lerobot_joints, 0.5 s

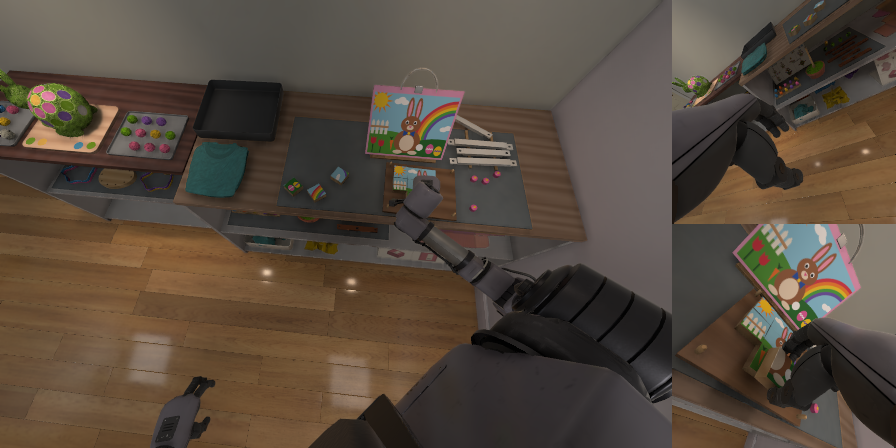R joints -19 26 111 -16 -83 56, 320 -495 83, -21 -20 -96, 64 -77 2, 46, tips 15 16 124, 23 77 125, 5 77 125, -12 42 56, -28 39 51. L joints -51 54 133 29 -34 6, 260 332 96, 0 0 -100, -85 53 0, 60, tips 15 -9 124, 24 -84 126, 5 -84 126, -11 -40 66, -27 -38 59. Torso joints 600. Base. Head -39 69. Camera 203 -36 828, 28 -23 -93, -63 -77 0
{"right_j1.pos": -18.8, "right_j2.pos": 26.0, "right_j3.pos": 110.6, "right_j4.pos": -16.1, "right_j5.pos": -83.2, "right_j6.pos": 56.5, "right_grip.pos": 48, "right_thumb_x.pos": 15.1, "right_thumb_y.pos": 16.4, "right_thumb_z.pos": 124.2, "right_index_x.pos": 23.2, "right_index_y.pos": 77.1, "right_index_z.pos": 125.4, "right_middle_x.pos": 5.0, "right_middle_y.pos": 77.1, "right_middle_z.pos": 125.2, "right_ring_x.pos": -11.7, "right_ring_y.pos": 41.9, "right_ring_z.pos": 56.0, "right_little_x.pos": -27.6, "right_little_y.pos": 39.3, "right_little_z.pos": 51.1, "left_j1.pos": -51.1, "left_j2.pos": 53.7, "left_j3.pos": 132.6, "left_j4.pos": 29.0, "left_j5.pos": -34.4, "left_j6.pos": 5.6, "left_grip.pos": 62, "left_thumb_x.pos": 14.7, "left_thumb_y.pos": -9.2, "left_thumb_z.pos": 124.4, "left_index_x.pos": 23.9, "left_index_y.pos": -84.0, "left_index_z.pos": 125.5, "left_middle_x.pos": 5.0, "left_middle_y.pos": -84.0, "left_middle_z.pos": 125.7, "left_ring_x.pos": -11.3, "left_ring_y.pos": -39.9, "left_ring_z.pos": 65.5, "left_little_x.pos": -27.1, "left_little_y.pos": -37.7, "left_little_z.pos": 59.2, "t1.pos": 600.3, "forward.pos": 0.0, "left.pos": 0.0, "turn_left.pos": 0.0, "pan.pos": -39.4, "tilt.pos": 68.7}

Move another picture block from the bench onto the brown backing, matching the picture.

{"right_j1.pos": -28.2, "right_j2.pos": 33.0, "right_j3.pos": 111.4, "right_j4.pos": -13.1, "right_j5.pos": -77.8, "right_j6.pos": 60.4, "right_grip.pos": 32, "right_thumb_x.pos": 16.3, "right_thumb_y.pos": 34.2, "right_thumb_z.pos": 121.3, "right_index_x.pos": 22.3, "right_index_y.pos": 68.5, "right_index_z.pos": 124.3, "right_middle_x.pos": 5.0, "right_middle_y.pos": 67.5, "right_middle_z.pos": 123.1, "right_ring_x.pos": -11.5, "right_ring_y.pos": 41.1, "right_ring_z.pos": 56.5, "right_little_x.pos": -27.3, "right_little_y.pos": 39.4, "right_little_z.pos": 51.1, "left_j1.pos": -51.0, "left_j2.pos": 53.5, "left_j3.pos": 132.6, "left_j4.pos": 28.9, "left_j5.pos": -34.6, "left_j6.pos": 5.5, "left_grip.pos": 62, "left_thumb_x.pos": 14.6, "left_thumb_y.pos": -9.5, "left_thumb_z.pos": 124.3, "left_index_x.pos": 24.3, "left_index_y.pos": -84.1, "left_index_z.pos": 125.6, "left_middle_x.pos": 5.0, "left_middle_y.pos": -84.2, "left_middle_z.pos": 125.7, "left_ring_x.pos": -11.5, "left_ring_y.pos": -39.9, "left_ring_z.pos": 65.6, "left_little_x.pos": -27.1, "left_little_y.pos": -37.7, "left_little_z.pos": 59.3, "t1.pos": 600.3, "forward.pos": 0.3, "left.pos": 0.1, "turn_left.pos": 0.0, "pan.pos": -39.4, "tilt.pos": 68.7}
